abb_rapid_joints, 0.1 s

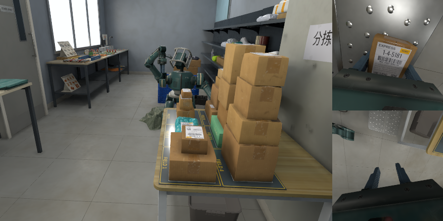R joints 137 25 -98 61 118 -111 -79, 488 -181 961, 18 4 -98, 87 46 18, 44. L joints 40 37 -99 40 93 -35 -80, 389 405 142, 0 1 -100, -100 -8 0, 80. Torso joints 21. Base. Camera 2535 11 1307, -94 -7 -34, -8 100 3
T_ROB_R: MoveAbsJ [136.9,25.5,-98.5,60.8,118.0,-110.9,-78.7], vmax, fine, tool0;
T_ROB_R: g_MoveTo 44.1;
T_ROB_L: MoveAbsJ [40.5,36.6,-99.1,39.7,92.9,-35.0,-80.2], vmax, fine, tool0;
T_ROB_L: g_MoveTo 80.5;
Set_torso [21.0];
Set_base [0.0,0.0,0.0];

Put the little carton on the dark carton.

T_ROB_L: MoveAbsJ [40.6,36.9,-99.3,40.2,92.6,-35.0,-79.8], vmax, fine, tool0;
T_ROB_L: g_MoveTo 73.5;
Set_base [0.0,-0.1,0.0];
